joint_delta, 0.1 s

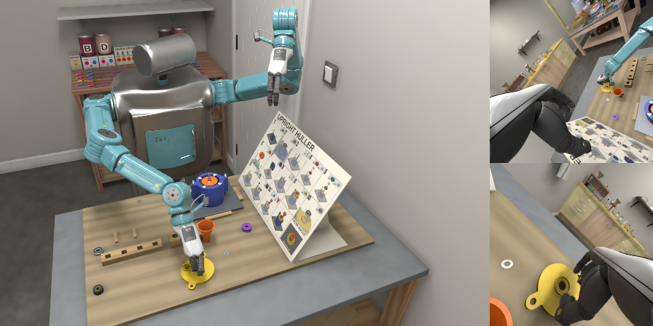R joints 108 6 -117 56 76 -49 63, 716 -63 41, 0 0 -100, 100 0 0, 29, tips 16 16 107, 16 78 108, 6 43 74. L joints 126 41 -50 77 89 -110 11, 520 262 449, 0 1 -100, -86 50 0, 68, tips 15 -5 124, 23 -88 126, 7 -88 125. Torso joints 203. Base. Camera 1429 -210 881, -77 32 -55, 38 93 1

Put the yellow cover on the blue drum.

R494498499496496504501501t500499500i500500500m500500500 L500500500500500500500501t500500500i500500500m500501500 B500500500
